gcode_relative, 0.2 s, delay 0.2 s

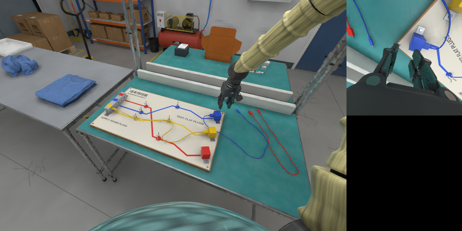R 724 -404 100, 18 -4 -98, 11 99 -2, 36. Camera 130 -14 661, 69 -11 -71, -16 -99 0

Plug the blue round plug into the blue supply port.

G91 G1 X2.7 Y-19.0 Z0.3 A3.9 B-0.5 C-20.4 S36.0
